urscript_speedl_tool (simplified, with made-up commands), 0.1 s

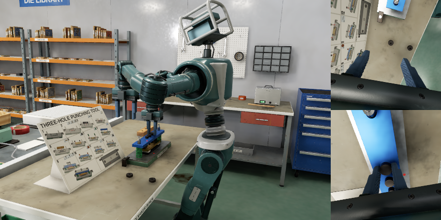R -63 445 1485, 0 100 -1, 94 0 -35, 25. L -167 290 1218, 0 100 0, 94 0 -35, 68. Base. Camera 561, 1 21 98, 100 -2 0

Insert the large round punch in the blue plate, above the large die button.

right: speedl(in_tool([0.000, 0.000, 0.000, 0.00, 0.00, 0.00]), a=5)
right: rq_move(252)
left: speedl(in_tool([0.000, 0.000, 0.000, 0.00, 0.00, 0.00]), a=5)
left: rq_move(98)
set_base([0.000, 0.000, 0.00])
